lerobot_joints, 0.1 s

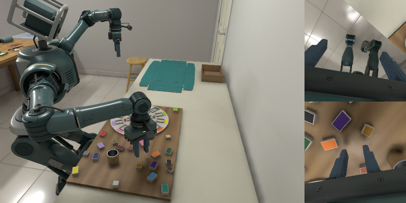R joints 110 84 -107 92 -88 93 -105, 400 -515 55, 0 0 -100, -92 -39 0, 32. L joints 134 37 -103 101 -54 98 -117, 391 144 251, 0 0 -100, 0 -100 0, 110. Torso joints 256. Base. Camera 290 -1117 607, 21 85 -48, 97 -24 1
{"right_j1.pos": 110.4, "right_j2.pos": 84.1, "right_j3.pos": -106.5, "right_j4.pos": 92.2, "right_j5.pos": -88.0, "right_j6.pos": 93.4, "right_j7.pos": -105.1, "right_grip.pos": 29, "left_j1.pos": 133.6, "left_j2.pos": 36.9, "left_j3.pos": -102.6, "left_j4.pos": 101.0, "left_j5.pos": -53.7, "left_j6.pos": 97.8, "left_j7.pos": -117.2, "left_grip.pos": 100, "t1.pos": 255.7, "forward.pos": 0.0, "left.pos": 0.0, "turn_left.pos": 0.0}

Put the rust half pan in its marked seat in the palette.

{"right_j1.pos": 109.9, "right_j2.pos": 86.3, "right_j3.pos": -105.7, "right_j4.pos": 100.6, "right_j5.pos": -88.2, "right_j6.pos": 93.6, "right_j7.pos": -98.9, "right_grip.pos": 23, "left_j1.pos": 133.6, "left_j2.pos": 36.9, "left_j3.pos": -102.6, "left_j4.pos": 101.0, "left_j5.pos": -53.7, "left_j6.pos": 97.8, "left_j7.pos": -117.2, "left_grip.pos": 100, "t1.pos": 255.7, "forward.pos": -0.3, "left.pos": -0.1, "turn_left.pos": 0.0}
